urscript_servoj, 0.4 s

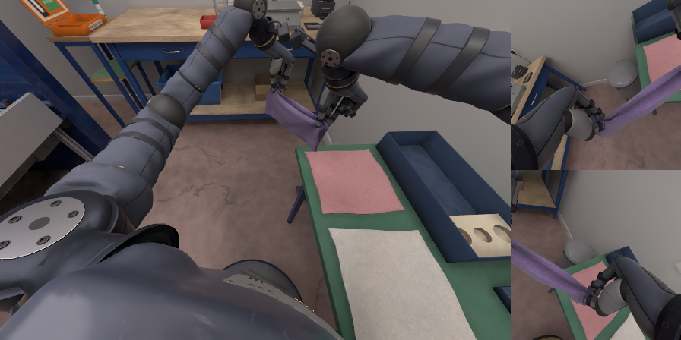R joints 107 11 -91 92 -105 103 -73, 538 5 201, -6 3 -100, 87 -49 -7, 4, tips 20 23 124, 21 42 123, 6 41 122, -10 43 56, -22 42 51. L joints 74 30 -41 79 64 -93 1, 645 183 200, -6 4 -100, -83 55 7, 2, tips 15 -32 125, 24 -49 125, 6 -49 125, -10 -43 56, -22 -42 51. Torso joints 595. Base. Camera 119 30 496, 53 24 -81, 41 -91 0
servoj([1.8650, 0.1852, -1.5863, 1.6025, -1.8290, 1.7922, -1.2778]) # right
rq_move(244) # right
set_thumb([0.020, 0.023, 0.124]) # right
set_index([0.021, 0.042, 0.123]) # right
set_middle([0.006, 0.041, 0.122]) # right
set_ring([-0.010, 0.043, 0.056]) # right
set_little([-0.022, 0.042, 0.051]) # right
servoj([1.2978, 0.5222, -0.7188, 1.3846, 1.1151, -1.6193, 0.0239]) # left
rq_move(249) # left
set_thumb([0.015, -0.032, 0.125]) # left
set_index([0.024, -0.049, 0.125]) # left
set_middle([0.006, -0.049, 0.125]) # left
set_ring([-0.010, -0.043, 0.056]) # left
set_little([-0.022, -0.042, 0.051]) # left
set_torso([0.595])
set_base([0.000, 0.000, 0.0000])

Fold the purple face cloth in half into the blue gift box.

servoj([1.8661, 0.1889, -1.5850, 1.6092, -1.8283, 1.7931, -1.2758]) # right
rq_move(255) # right
set_thumb([0.018, 0.053, 0.114]) # right
set_index([0.019, 0.032, 0.118]) # right
set_middle([0.004, 0.033, 0.117]) # right
set_ring([-0.011, 0.044, 0.055]) # right
servoj([1.2977, 0.5232, -0.7185, 1.3900, 1.1141, -1.6207, 0.0272]) # left
rq_move(255) # left
set_thumb([0.019, -0.066, 0.110]) # left
set_index([0.018, -0.032, 0.117]) # left
set_middle([0.005, -0.034, 0.116]) # left
set_ring([-0.010, -0.044, 0.055]) # left
set_little([-0.021, -0.042, 0.051]) # left
set_base([0.020, 0.000, -0.0042])
